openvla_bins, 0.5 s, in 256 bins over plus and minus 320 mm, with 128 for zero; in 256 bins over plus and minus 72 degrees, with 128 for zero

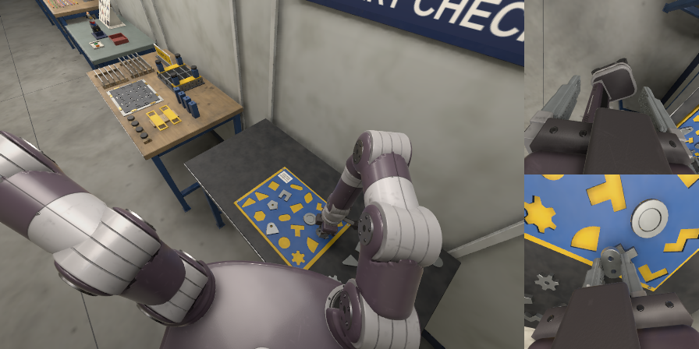R 245 229 838, 0 60 80, 18 -79 59, 29. L -427 240 674, 0 60 80, 65 -61 46, 94. Base. Camera 879, 0 -60 -80

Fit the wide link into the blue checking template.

80 107 146 128 110 104 55 128 128 128 128 128 128 255 128 128 128
